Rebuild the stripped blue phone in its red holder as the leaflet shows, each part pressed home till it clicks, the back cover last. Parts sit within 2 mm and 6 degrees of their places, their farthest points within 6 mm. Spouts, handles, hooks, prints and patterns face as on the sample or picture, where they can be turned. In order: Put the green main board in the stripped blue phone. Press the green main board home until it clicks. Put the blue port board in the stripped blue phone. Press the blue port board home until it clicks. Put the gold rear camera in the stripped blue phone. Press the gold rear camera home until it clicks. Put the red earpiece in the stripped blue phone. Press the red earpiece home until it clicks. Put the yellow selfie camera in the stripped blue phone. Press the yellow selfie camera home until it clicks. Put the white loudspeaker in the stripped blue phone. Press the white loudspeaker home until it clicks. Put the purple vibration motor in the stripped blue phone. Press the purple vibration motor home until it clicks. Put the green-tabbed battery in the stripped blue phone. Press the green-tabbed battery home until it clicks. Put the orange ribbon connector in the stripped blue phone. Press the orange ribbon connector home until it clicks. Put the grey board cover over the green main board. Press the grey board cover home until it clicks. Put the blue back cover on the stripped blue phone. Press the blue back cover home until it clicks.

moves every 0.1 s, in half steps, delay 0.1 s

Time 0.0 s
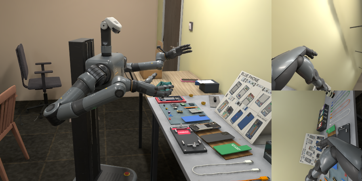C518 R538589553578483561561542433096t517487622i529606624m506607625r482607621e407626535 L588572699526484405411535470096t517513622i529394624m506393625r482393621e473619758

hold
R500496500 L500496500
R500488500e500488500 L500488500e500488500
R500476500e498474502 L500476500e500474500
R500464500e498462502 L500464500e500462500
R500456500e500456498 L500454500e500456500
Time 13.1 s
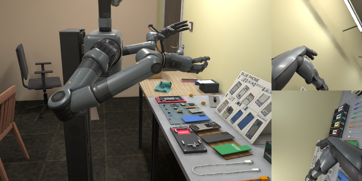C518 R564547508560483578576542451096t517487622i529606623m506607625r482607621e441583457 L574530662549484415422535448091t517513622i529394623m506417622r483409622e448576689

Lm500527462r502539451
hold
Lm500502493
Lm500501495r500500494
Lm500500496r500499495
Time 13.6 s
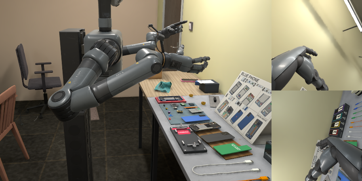C518 R564547508560483578576542451096t517487622i529606623m506607625r482607621e441583457 L574530662549484415422535448071t517513622i529395624m506456578r487461571e448576689

L503502502502498501500
L510506503503496502500
L516512508506492501500
L524520510510488503500e511502502
L532528512513486505500e511498504
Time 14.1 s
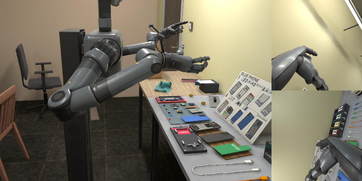C518 R564547508560483578576542451096t517487622i529606623m506607625r482607621e441583457 L577532663553487416424536446071t517513622i529395624m506456575r487460566e450577690

L538536514516482508500e516498505
L544546512521480512500e519502504
L546556509526482515500
L548568510531484518500
L547580507535486523500e525498505
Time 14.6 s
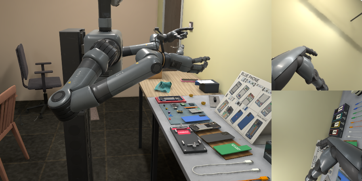C518 R564547508560483578576542451096t517487622i529606623m506607625r482607621e441583457 L589545666566509425429540442071t517513622i529395624m506456575r487460566e456576691

L544590501539490528500e528504503
L535600488544498531500e530500504
L527606486549504534500e529496506
L516606484552512533500e529494506
L504600493556518531500e525494505
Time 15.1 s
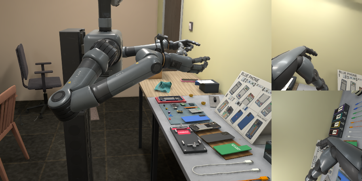C518 R564547508560483578576542451096t517487622i529606623m506607625r482607621e441583457 L599574665559554440419540457071t517513622i529395624m506456575r487460566e464576692

L493588503556522527500e520492505
L485580505555526526500e519492504
L477572503553532525500e519490504
L473566502549538523500e519490504
L470558499544542519500e519490504
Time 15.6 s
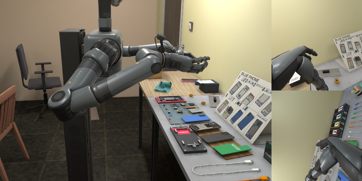C518 R564547508560483578576542451096t517487622i529606623m506607625r482607621e441583457 L594598667529590466405530499071t517513622i529395624m506456575r487460566e469574693

L469550498538546518500e517492503
L466542498533546515500e517492503
L467534497528544512500e512492503
L469528498523540512500e512492503
L473520498518538509500e513494501
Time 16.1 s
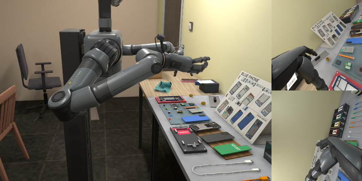C518 R564547508560483578576542451096t517487622i529606623m506607625r482607621e441583457 L584610667507599490411511545071t517513622i529395624m506456575r487460566e473572694

L478514498513534505500
L482512499510526506500
L487508499507520504500
L491504499503512502500
L496502500502506501500
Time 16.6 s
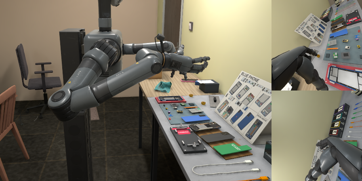C518 R564547508560483578576542451096t517487622i529606623m506607625r482607621e441583457 L579614667500600499426501567071t517513622i529395624m506456575r487460566e474571694

hold
hold
Lt500497501i499508502
Lt500492502i499513502
Lt500488501i499515498
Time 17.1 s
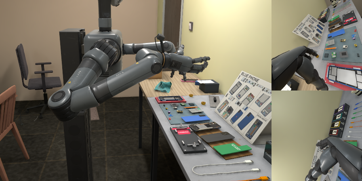C518 R564547508560483578576542451096t517487622i529606623m506607625r482607621e441583457 L578614667500600500427500568064t517510623i528402625m506456575r487460566e475571694

Lt500490501i499511495
Lt500490497i499510489
Lt500489491i499512486
Lt500488486i499511490
Lt500489487i499510495
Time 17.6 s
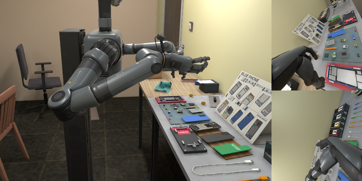C518 R564547508560483578576542451096t517487622i529606623m506607625r482607621e441583457 L578614667500600500427500568034t517490616i527424610m506456575r487460566e475571694

Lt500490492i500502499
Lt500496499i500501499
Lt500495498i499508497m500500499r500500499
Lt500498499i500502500m500500501r500500501
Lt500497498i500501500m500500501r500500501
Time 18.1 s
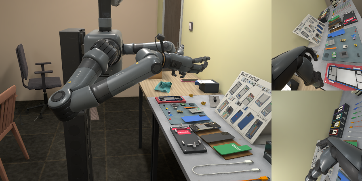C518 R564547508560483578576542451096t517487622i529606623m506607625r482607621e441583457 L578614667500600500427500568020t517480608i526432608m506456574r487460566e475571694

Lt501491498i500505499m500500498r500500498
Lt500501500i500500501m500500499r500500499
Lt500500501i500498501m500500501r500500501
Lm500500501r500500501
Lr500500501
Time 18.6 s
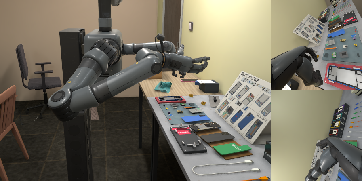C518 R564547508560483578576542451096t517487622i529606623m506607625r482607621e441583457 L578614667500600500427500568018t518478608i526430609m506456575r487460567e475571694

hold
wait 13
L501542494500502500500t500506500i501495500
L503582488500504500500t500507500i501493500
L503574479500508500500
L507546469499512502500
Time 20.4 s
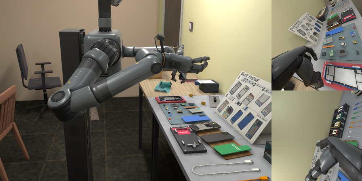C518 R564547508560483578576542451096t517487622i529606623m506607625r482607621e441583457 L579626664500600500429500570027t517484608i527424609m506456575r487460567e476576692

L507534460499516502500
L506534455501518503500
L507534453501520503500
L507534453499520502500
L507536453499518502500
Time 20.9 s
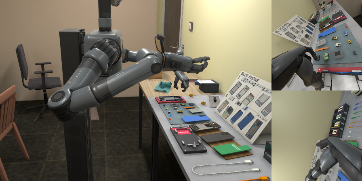C518 R564547508560483578576542451096t517487622i529606623m506607625r482607621e441583457 L581636652497600499442499582029t517484608i527423609m506456575r487460567e484582689

L507536453499518502500
L507532453499518502500
L507530453499518502500
L507528457499518502500
L506526466501516503500
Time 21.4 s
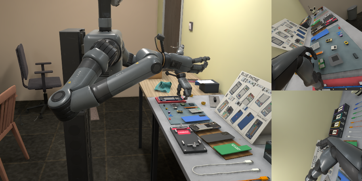C518 R564547508560483578576542451096t517487622i529606623m506607625r482607621e441583457 L583645640495600499457499590029t517484608i527423609m506456575r487460567e492588683

L503522476502510501500
L502516485500506500500
hold
hold
L500500500
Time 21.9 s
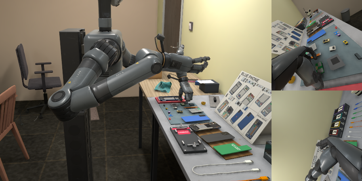C518 R564547508560483578576542451096t517487622i529606623m506607625r482607621e441583457 L583648636494600500462498593029t517484608i527423609m506456575r487460567e495589681

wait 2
L500508500
L501516503502500501500
L501514503
L500508500
hold
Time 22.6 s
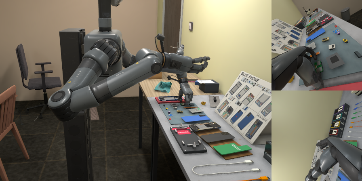C518 R564547508560483578576542451096t517487622i529606623m506607625r482607621e441583457 L583651637494600501462497593029t517484608i527423609m506456575r487460567e495590680

hold
L500500500t500497500i500503500
Lt500495500i500505500
Li500505500
Lt500496500i500505500
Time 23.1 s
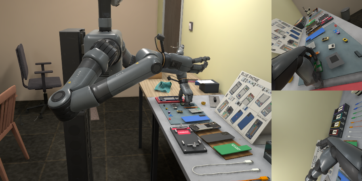C518 R564547508560483578576542451096t517487622i529606623m506607625r482607621e441583457 L583651637494600501462497593022t517480608i526427609m506456575r487460567e495590680

Li500505500
Lt500502500i500501500
Lt500499499i500503499m500500499r500500499
Lt501498498i500503498m500500497r500500497
Lt500496499i499505499
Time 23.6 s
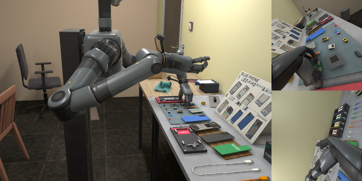C518 R564547508560483578576542451096t517487622i529606623m506607625r482607621e441583457 L583651637494600501462497593022t517480608i526429609m506456574r487460566e495590680

Lm500500497r500500497
Lm500500497r500500497
Li500505498m500500497r500500497
Lt501496499m500500497r500500497
hold
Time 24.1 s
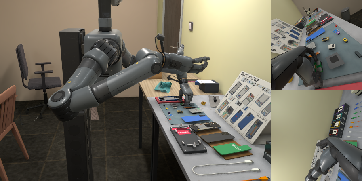C518 R564547508560483578576542451096t517487622i529606623m506607625r482607621e441583457 L583651636494600500462497593021t517480608i526429609m506456569r487460561e495590680

L500492500m500500497r500499498
L499482502501498498500
L499474502501494498500
L498470503500486500500m500500499r500499499
L498472508500472500500
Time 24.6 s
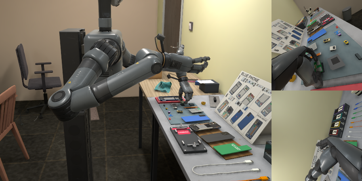C518 R564547508560483578576542451096t517487622i529606623m506607625r482607621e441583457 L583646637494600501457497590021t517480608i526429609m506456566r487458559e493589682

L496476514500460500500
L495480516500450500500
L494482518500442500500
L494488518503440499500
L494492518503440499500
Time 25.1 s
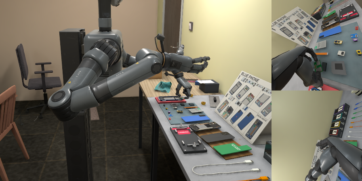C518 R564547508560483578576542451096t517487622i529606623m506607625r482607621e441583457 L582641641495600499420496560021t517480608i526429609m506456565r487458558e482588685

L494494515500440500500
L495496516500438500500
L494498518502438501500
L494500518502440501500
L494502518502440501500
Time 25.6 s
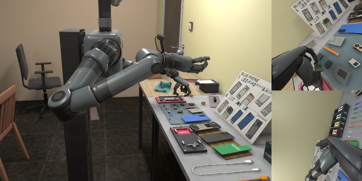C518 R564547508560483578576542451096t517487622i529606623m506607625r482607621e441583457 L580640646495600497400496507021t517480608i526429609m506456565r487458558e474596681

L494502518502440501500
L494502515502440501500
L494500515501440503500
L495500516501438503500
L497502517501440503500
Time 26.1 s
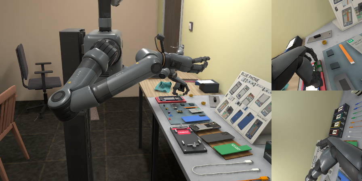C518 R564547508560483578576542451096t517487622i529606623m506607625r482607621e441583457 L579640650497600495413495452021t517480608i526429609m506456565r487458558e475605671

L494504518502440504500
L495504516502440504500
L495506516501440503500
L495506516501440503500
L494508518501440503500
